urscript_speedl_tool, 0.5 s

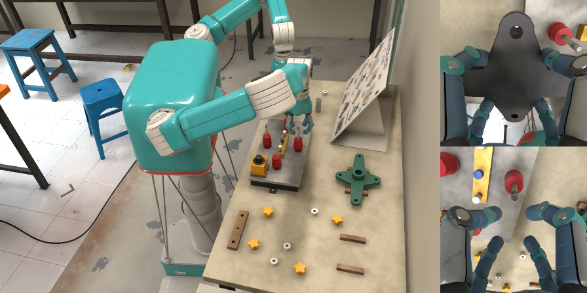R 155 817 991, 0 100 0, 66 0 -75, 39, tips 0 -26 123, 27 0 123, 0 26 123, -26 0 122. L 133 805 1213, -1 100 0, 48 1 -88, 72, tips 0 44 123, 40 0 123, 0 -42 123, -45 0 123. Base. Camera 983, -8 66 75, 99 13 0

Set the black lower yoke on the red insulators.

speedl(in_tool([-0.190, 0.177, 0.065, 0.01, 0.00, -0.57]), a=5) # right
rq_move(176) # right
set_thumb([0.000, 0.000, 0.000]) # right
set_index([0.000, 0.000, 0.000]) # right
set_middle([0.000, 0.000, 0.000]) # right
set_ring([0.000, 0.000, 0.000]) # right
speedl(in_tool([-0.183, 0.185, -0.002, 0.01, 0.00, 0.02]), a=5) # left
rq_move(140) # left
set_thumb([0.000, 0.000, 0.000]) # left
set_index([0.000, -0.002, 0.000]) # left
set_middle([0.000, 0.000, 0.000]) # left
set_ring([0.000, -0.002, -0.002]) # left
set_base([0.000, 0.000, 0.000])
